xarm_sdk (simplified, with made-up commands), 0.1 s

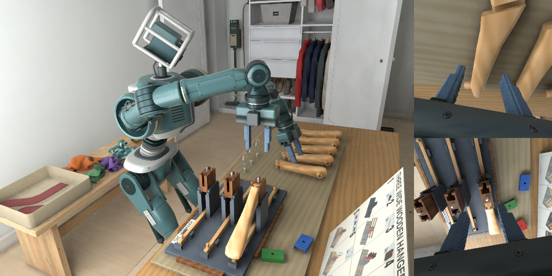R 551 -288 284, 1 1 -100, 100 3 1, 44. L 581 86 82, 38 -1 -92, 14 99 5, 54. Base. Camera 837 -1083 678, -45 80 -40, 88 47 -6
right.set_servo_cartesian([551.3, -288.3, 284.4, 179.6, -0.5, 91.7])
right.set_gripper_position(341)
left.set_servo_cartesian([581.4, 85.7, 82.4, 177.1, 22.4, 171.1])
left.set_gripper_position(419)
base.move(0.0, 0.0, 0.0)

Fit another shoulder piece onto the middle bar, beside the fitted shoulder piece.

right.set_servo_cartesian([551.4, -288.3, 284.2, 179.6, -0.5, 91.7])
left.set_servo_cartesian([589.5, 86.3, 63.4, 177.1, 22.4, 171.0])
